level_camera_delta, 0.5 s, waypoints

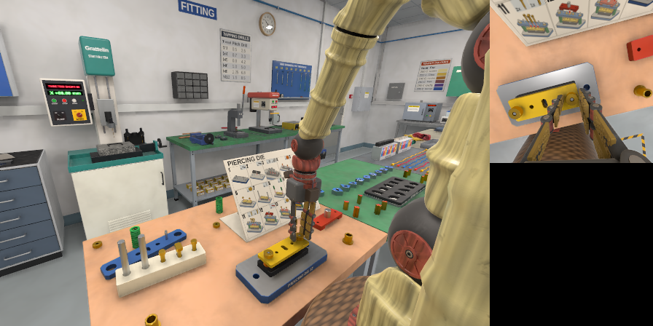R 173 405 587, 1 100 0, 91 0 42, 34. Base. Camera 496, 0 29 96, 100 -1 0

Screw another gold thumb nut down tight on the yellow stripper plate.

R500501501500437500500 B500500500
